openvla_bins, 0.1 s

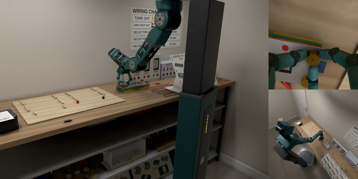R -79 -33 1623, -2 96 30, -94 8 -33, 27, tips 0 -21 151, 18 11 151, -19 11 152. Base. Camera 503, 2 -96 -29

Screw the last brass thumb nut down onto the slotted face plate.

128 128 128 129 97 119 49 128 128 128 128 128 128 128 128 128 128 128 128
